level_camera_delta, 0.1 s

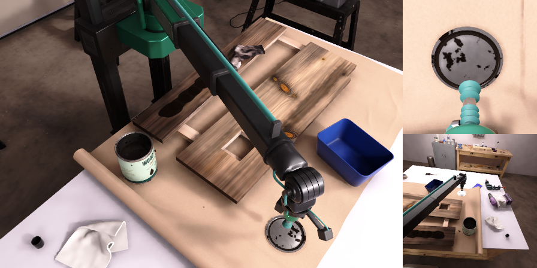R 220 830 389, 0 100 0, -64 0 -77, 40. Camera 885, 0 77 64, 100 0 0

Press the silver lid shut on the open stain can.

R505504500500500500500
